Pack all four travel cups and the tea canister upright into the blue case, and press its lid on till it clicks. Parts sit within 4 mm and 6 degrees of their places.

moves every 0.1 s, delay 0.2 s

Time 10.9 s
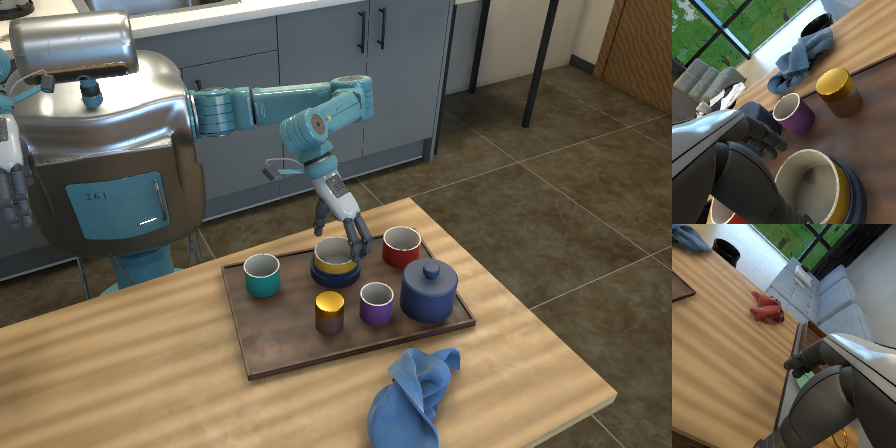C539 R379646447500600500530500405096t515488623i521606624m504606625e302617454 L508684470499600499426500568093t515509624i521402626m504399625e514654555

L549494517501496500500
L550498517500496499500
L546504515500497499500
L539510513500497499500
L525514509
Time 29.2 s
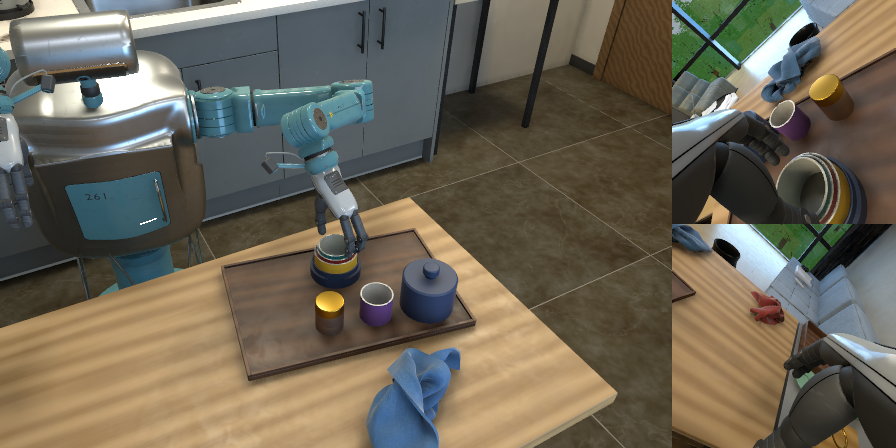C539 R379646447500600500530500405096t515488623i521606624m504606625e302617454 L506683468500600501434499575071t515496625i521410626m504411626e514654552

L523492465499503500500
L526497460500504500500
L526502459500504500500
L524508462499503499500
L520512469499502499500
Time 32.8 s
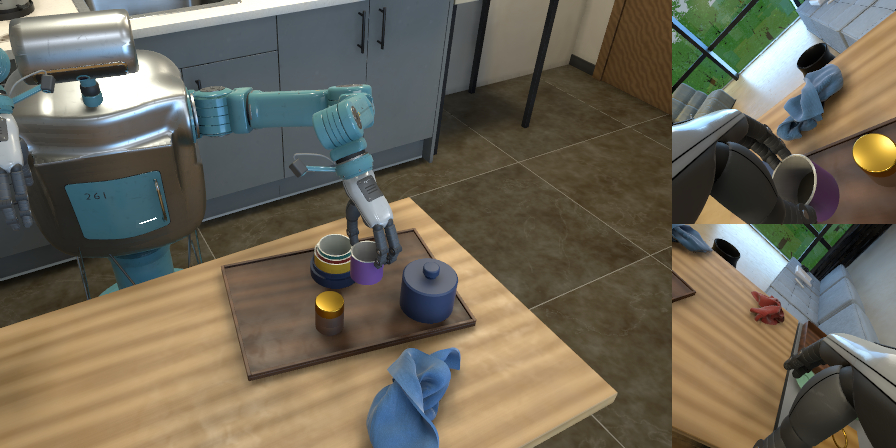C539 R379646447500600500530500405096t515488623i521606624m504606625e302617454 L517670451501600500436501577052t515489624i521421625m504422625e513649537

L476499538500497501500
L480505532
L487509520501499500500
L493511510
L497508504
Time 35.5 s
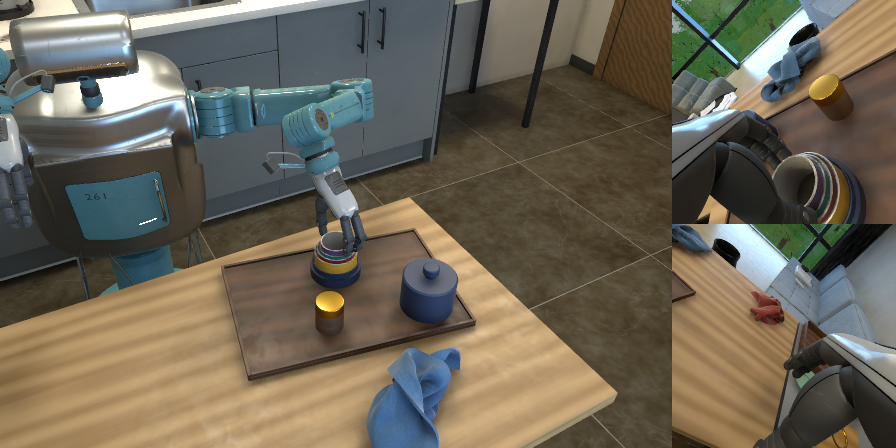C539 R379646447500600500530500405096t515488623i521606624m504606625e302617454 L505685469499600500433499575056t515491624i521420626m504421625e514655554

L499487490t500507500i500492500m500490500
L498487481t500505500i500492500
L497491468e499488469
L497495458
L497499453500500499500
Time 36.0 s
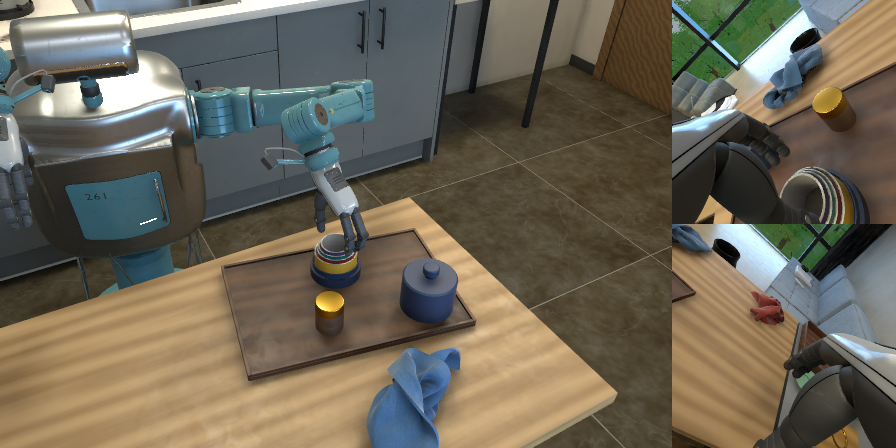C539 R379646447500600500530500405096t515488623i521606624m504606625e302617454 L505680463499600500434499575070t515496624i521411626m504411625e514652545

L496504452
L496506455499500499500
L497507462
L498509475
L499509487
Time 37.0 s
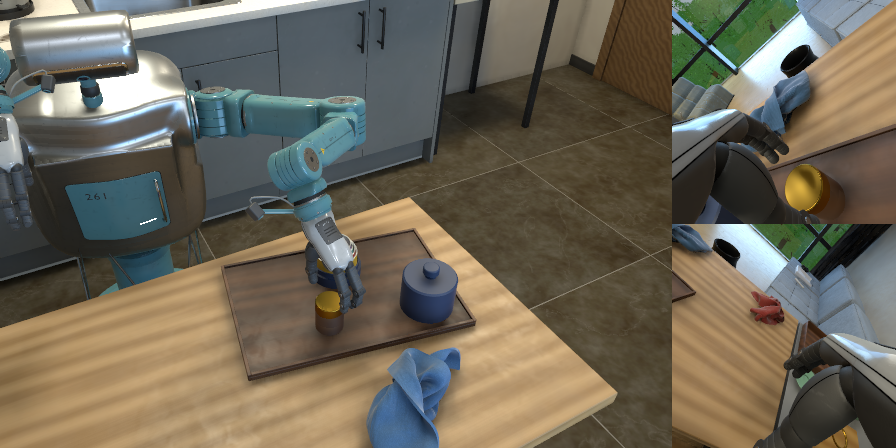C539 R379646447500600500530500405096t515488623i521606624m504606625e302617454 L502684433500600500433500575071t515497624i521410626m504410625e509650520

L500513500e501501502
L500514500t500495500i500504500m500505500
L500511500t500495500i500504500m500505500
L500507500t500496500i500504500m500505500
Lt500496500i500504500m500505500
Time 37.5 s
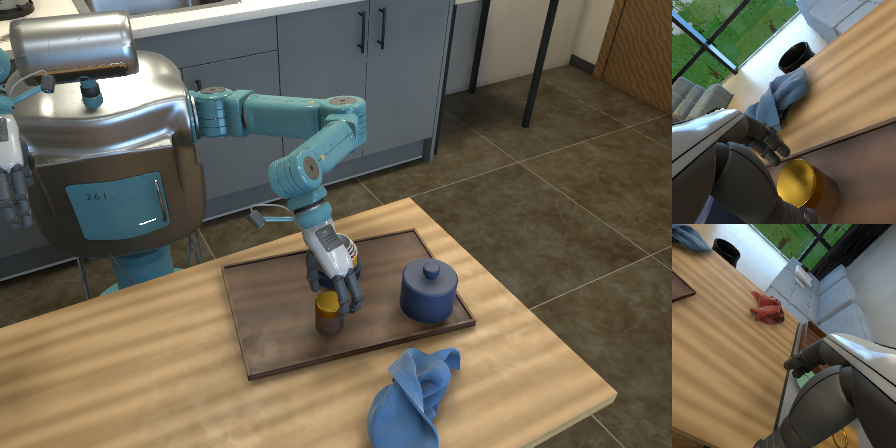C539 R379646447500600500530500405096t515488623i521606624m504606625e302617454 L502689433500600500434500575059t515490624i521415626m504416625e509651521

Lt500496500i500505500m500505500
Lt500496500i500505500m500505500
Lt500496500i500505500m500505500
Lt500496500i500505500m500505500
Lt500501500i500506500m500501500
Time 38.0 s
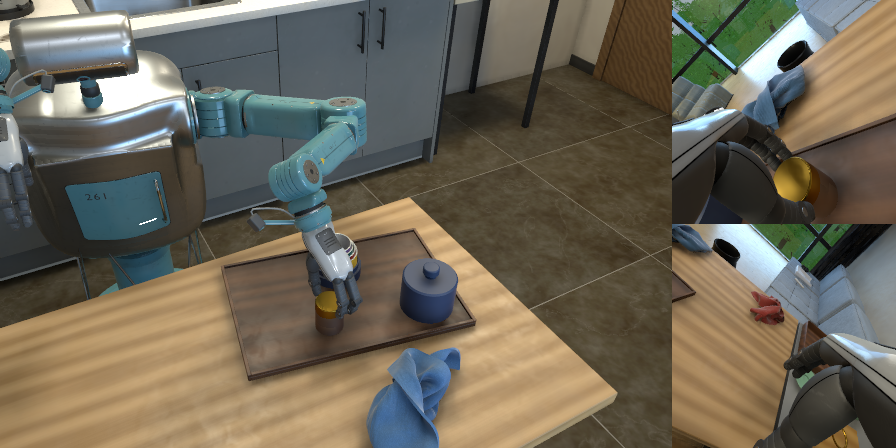C539 R379646447500600500530500405096t515488623i521606624m504606625e302617454 L502689433500600500434500575046t515485624i521423626m504424626e509651521

Lt500496499i500503499m500501499
Lt501487498i499506499m500503499
Lt501479496i499510498m500506498
Lt501480497i499511498
L500499500t501480496i500514497m501508498
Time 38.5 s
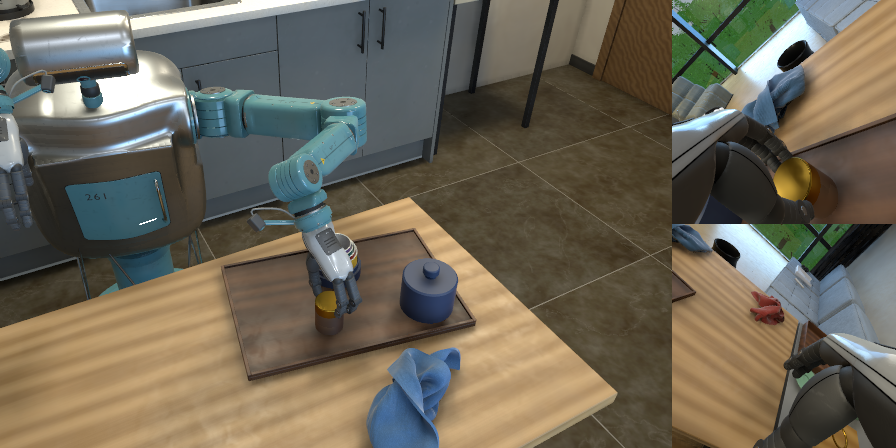C539 R379646447500600500530500405096t515488623i521606624m504606625e302617454 L502689433500600500433500575043t515483624i521425625m504425625e509651521

L500495500
L500489501
L500482504500499500500
L501476507
L501470516500498500500
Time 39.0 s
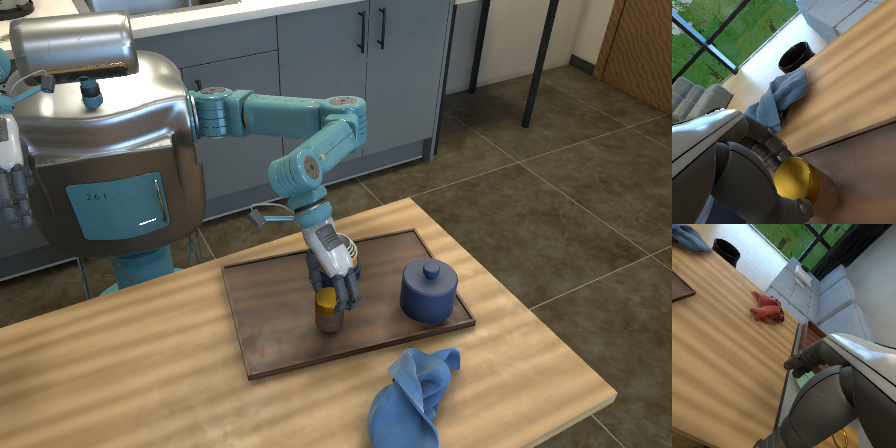C539 R379646447500600500530500405096t515488623i521606624m504606625e302617454 L502685434500600500433500574042t515483624i522425625m504426625e509650521

L502466526500498500500
L503467536500497500500
L503472541500497500500
L503478544501497500500e507495532
L503483545501497500500
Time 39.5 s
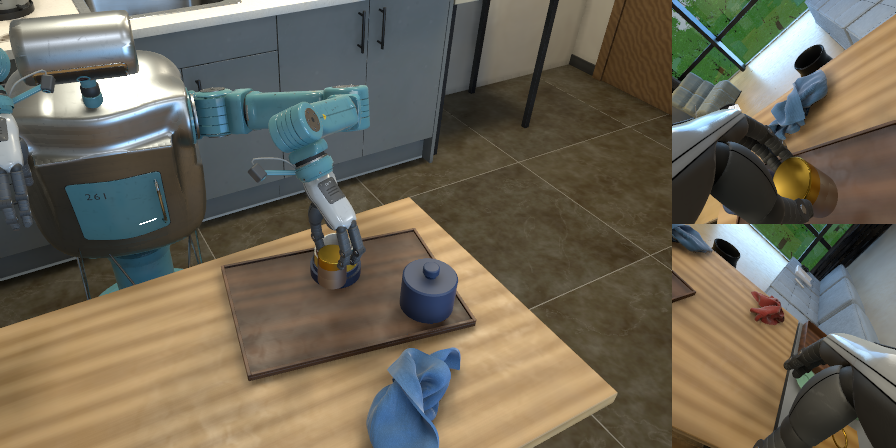C539 R379646447500600500531500405096t515488623i521606624m504606625e302617454 L504669449500600499430501571042t515483624i522425625m504426625e511646531

L503492543
L502502536501498500500
L502510523
L500511510
L500508502
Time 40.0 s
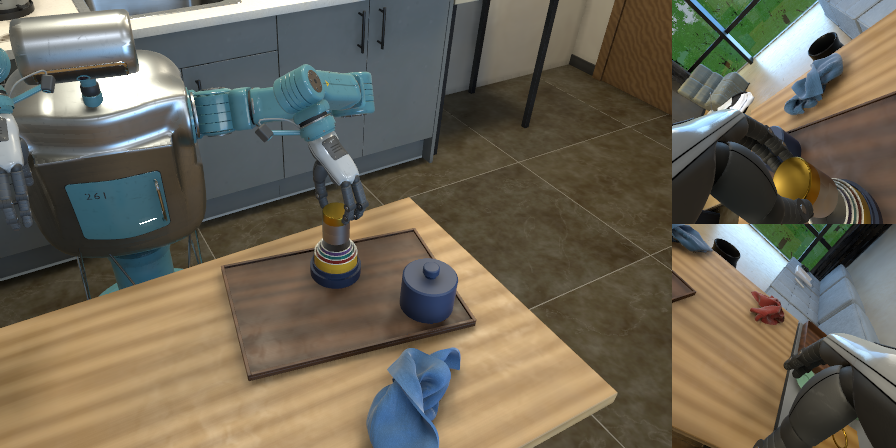C539 R379646447500600500530500405096t515488623i521606624m504606625e302617454 L505666469500600500427500569042t515483624i522425625m504426625e514648547

L500503500
hold
hold
L500502500
L500506500
L500508501
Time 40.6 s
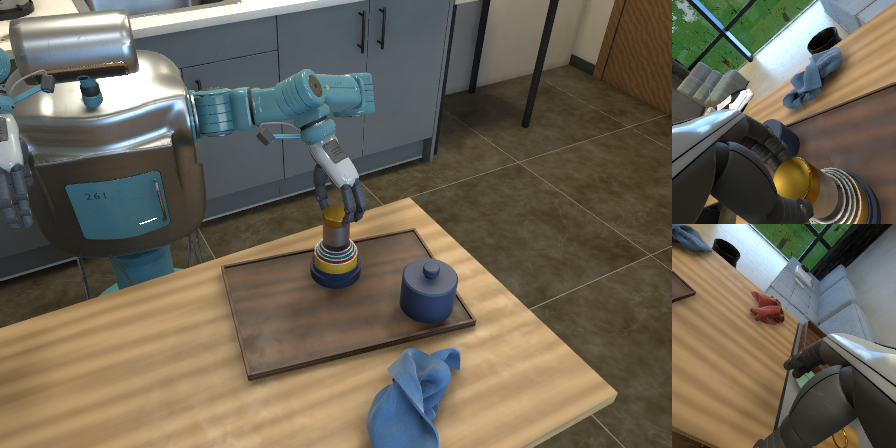C539 R379646447500600500530500405096t515488623i521606624m504606625e302617454 L505669469500600500427500569042t515483624i522425625m504426625e514649548

L500509501
L500515500t502480496m500508498
L500520499
L500523499
L500522499
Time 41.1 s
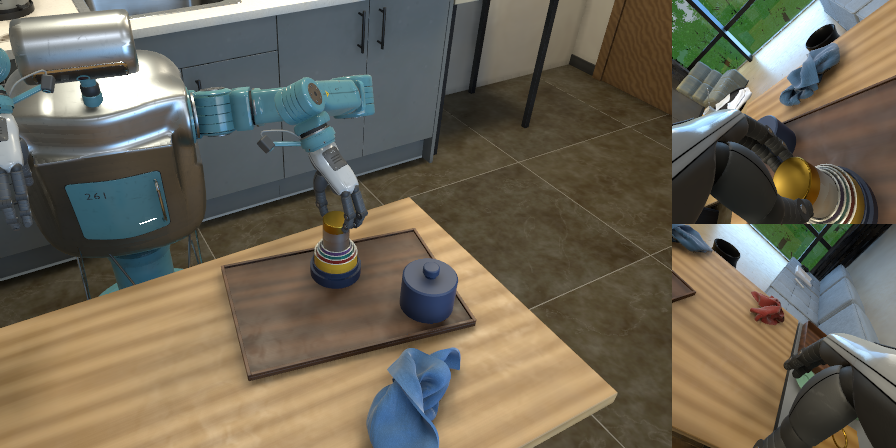C539 R379646447500600500530500405096t515488623i521606624m504606625e302617454 L505675469500600500427500569042t515483624i522425625m504426625e514652550

L500517500
L500510500
L500505500
hold
hold
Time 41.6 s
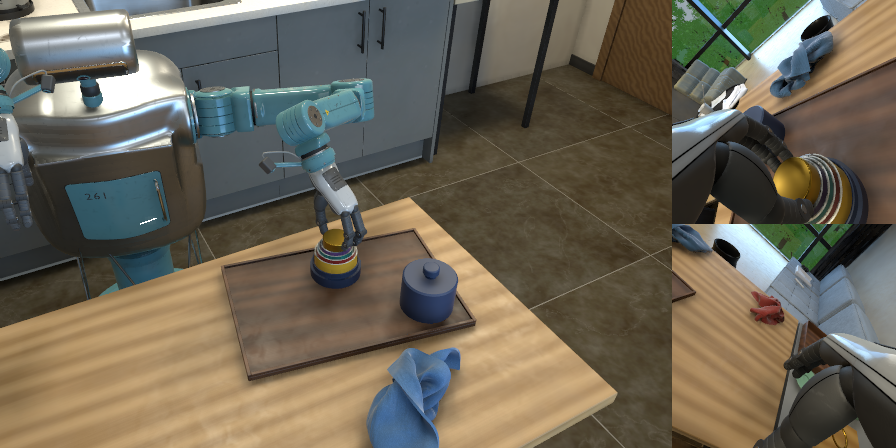C539 R379646447500600500530500405096t515488623i521606624m504606625e302617454 L505683469500600500427500569042t516483624i522425625m504426625e514654552

Lt501485498i499510499m500506499
L500499500t500495500i500503500m500502500
Lt500501500i500499500m500499500
L500499500t500501500
L500494500t500501500i500498500m500498500
L502489499t500502500i500498500m500497500
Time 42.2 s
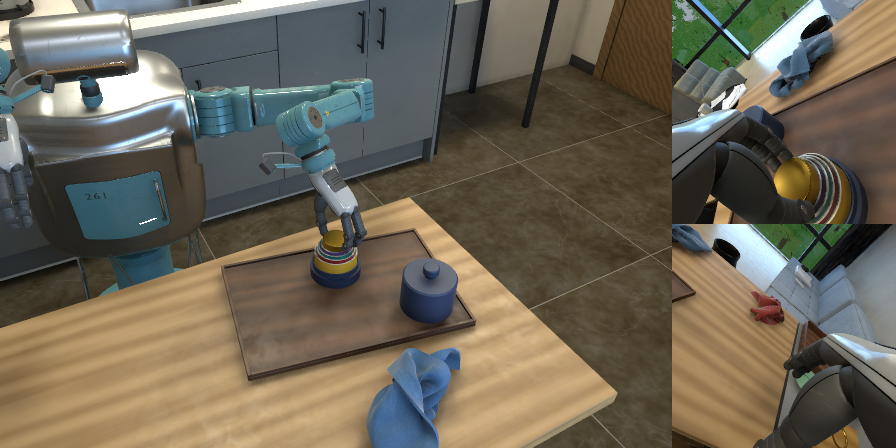C539 R379646447500600500530500405096t515488623i521606624m504606625e302617454 L505684469500600500427500569046t516485624i522424626m504425625e514654552

L507483496t500505500i500494500m500493500
L514480493t500505500i500493500m500492500
L526482487
L537486481i499498500e500493488
L544492478e499494487
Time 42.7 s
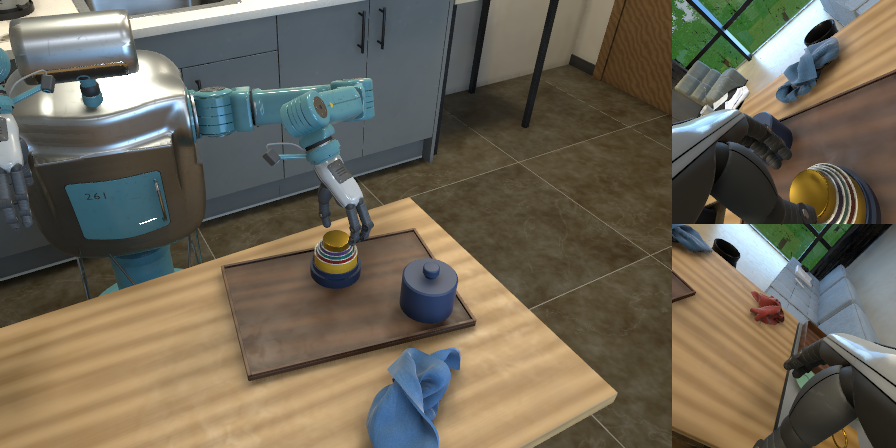C539 R379646447500600500530500405096t515488623i521606624m504606625e302617454 L510676467500600501427500569058t515490624i522417626m504417625e514652549

L547497477e499495485
L548500477
L547500477
L543503479
L538504482
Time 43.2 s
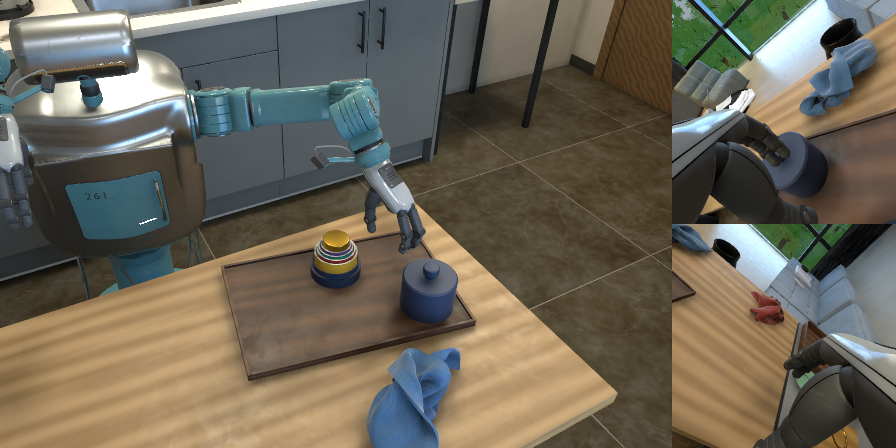C539 R379646447500600500530500405096t515488623i521606624m504606625e302617454 L533673455499600501427499569060t515491624i521416626m504416625e513649539

L527507487
L515509492
L506507497
hold
hold
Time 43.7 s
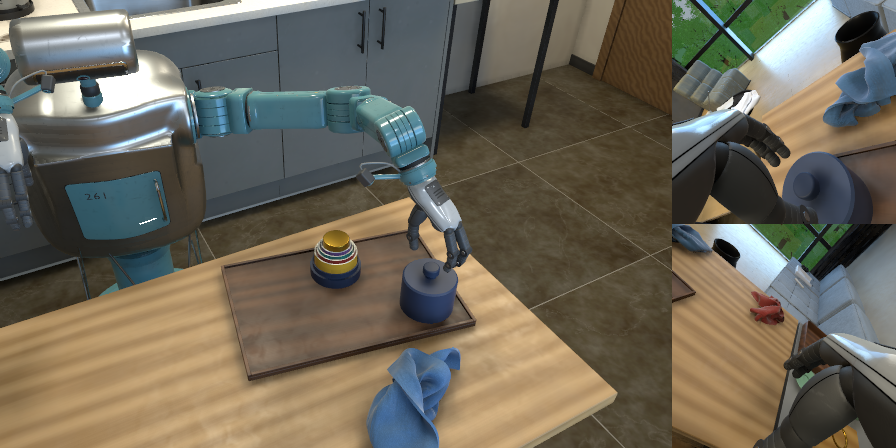C539 R379646447500600500530500405096t515488623i521606624m504606625e302617454 L548676448500600501427499569060t515491624i521416626m504416625e512649531

L500507500t500497500i500502500m500503500
L500514500t500495500i500504500m500505500
L500517500t500495500i500505500m500505500
L499515500t500496500i500505500m500505500
L499511500t500496500i500505500m500505500
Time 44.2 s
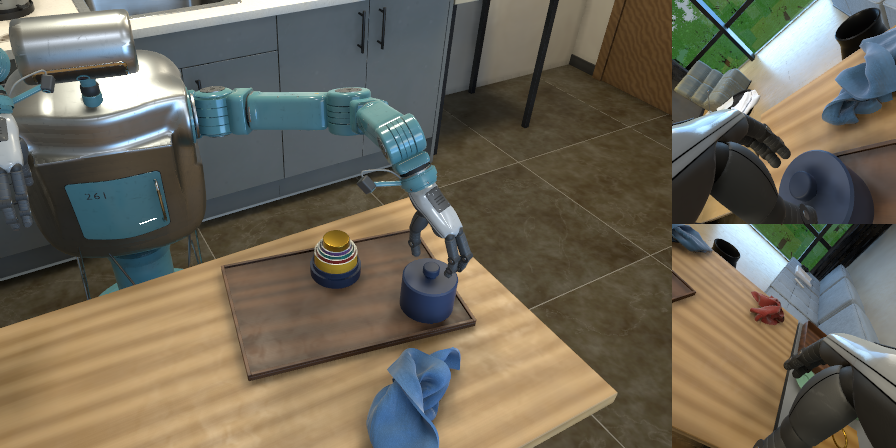C539 R379646447500600500530500405096t515488623i521606624m504606625e302617454 L548680447500600501427500569053t516487624i521419626m504419625e512651532

L500506500t500496500i500505500m500505500
Lt499496500i500505500m500505500
L500501500t499496500i500506500m500505500
Lt500496500i500506500m500505500
Lt500496500i500506500m500505500
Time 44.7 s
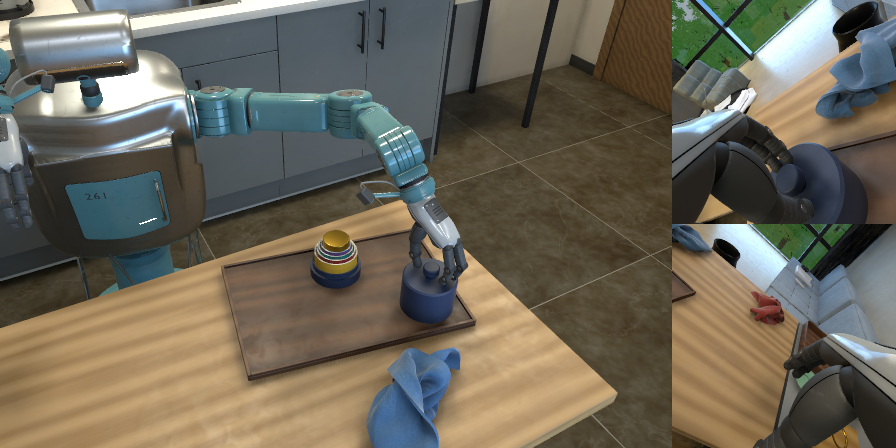C539 R379646447500600500530500405096t515488623i521606624m504606625e302617454 L548684448500600500427500569040t515482625i521427626m504427625e513652533

Lt500495500i500506500m500505500
Lt500495500i500506500m500505500
Lt500495500i500501500m500505500
Lt500499500m500505500
Lm500505500
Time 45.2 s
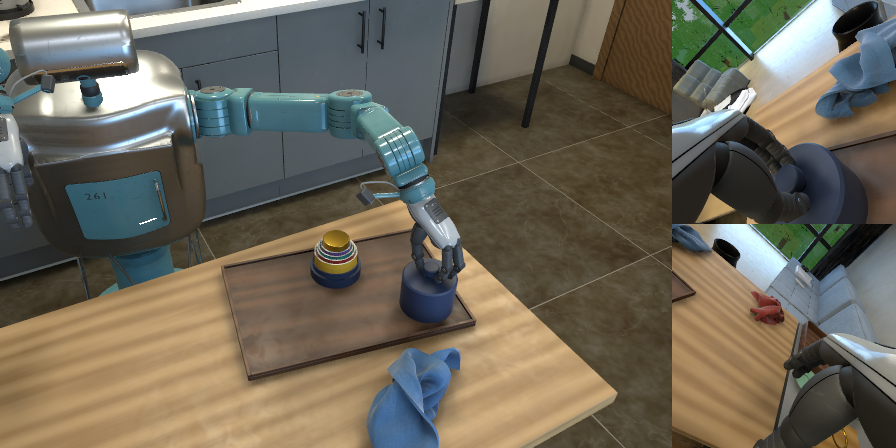C539 R379646447500600500530500405096t515488623i521606624m504606625e302617454 L548684447500600500427500569026t515476625i521434626m504435625e513652533

Lt500493498i500507498m500502499
Lt501482496i500512497m500504498
L500499500t502479494i500514496m501505497
L500494500
L499487500m501506497
L496477502
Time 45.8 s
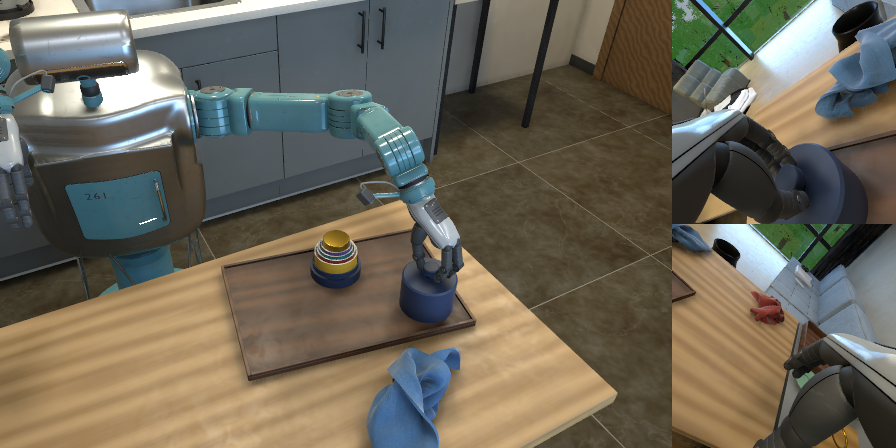C539 R379646447500600500530500405096t515488623i521606624m504606625e302617454 L548684448500600501427500569022t515474624i522436626m504437625e513652533

L492469504e498487502
L483463508t502478493i498515495m500507497
L473460513t503476492i498517494m500508497
L464465518t503473491i498518494m500509497
L458471521
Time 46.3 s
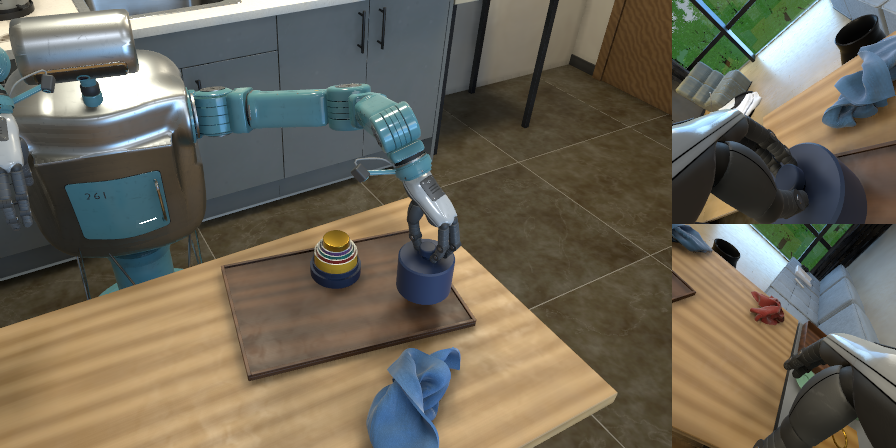C539 R379646447500600500530500405096t515488623i521606624m504606625e302616454 L542669450500600500427500569022t515473624i521436626m504437625e512646534

L454479523
L452485524
L451491525
L452498524500500501500
L463515519e501504513
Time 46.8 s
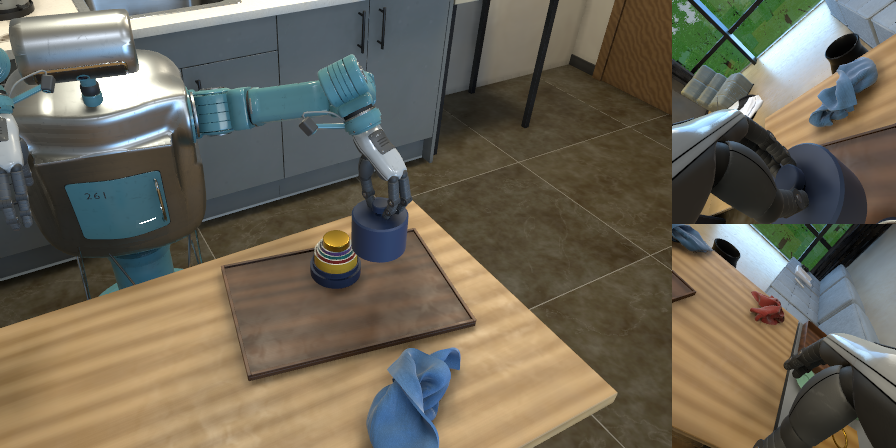C539 R379646447500600500530500405096t515488623i521606624m504606625e302616454 L519656462501600500427501569022t515473624i520436626m504438625e513645542

L477529512e502508515
L489529505
L496521501
L499511500
hold
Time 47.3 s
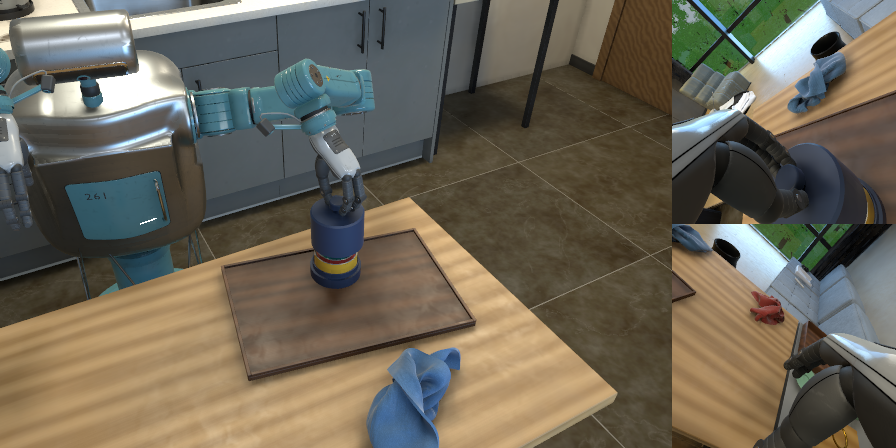C539 R379646447500600500530500405096t515488623i521606624m504606625e302617454 L505666469501600500427501569022t515473624i520436626m504438625e514648548

hold
hold
L501507500500500501500
L501513500
L501514500500500501500
